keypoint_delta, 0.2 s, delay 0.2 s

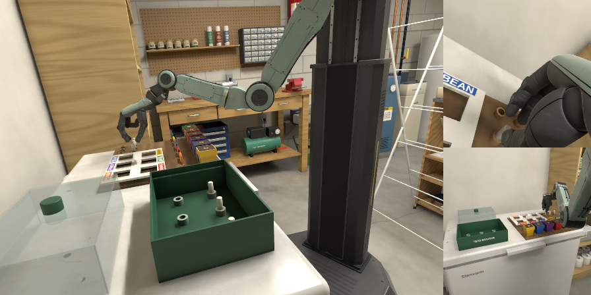R -364 225 923, -20 98 -2, -98 -20 -7, 17, tips 20 38 149, 31 74 150, 8 74 150, -14 48 79. Base. Camera 297, -2 30 95, 100 8 0

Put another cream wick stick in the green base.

R499517498495498500505500501t500503500i500496500m500497500r500500500 B500500500
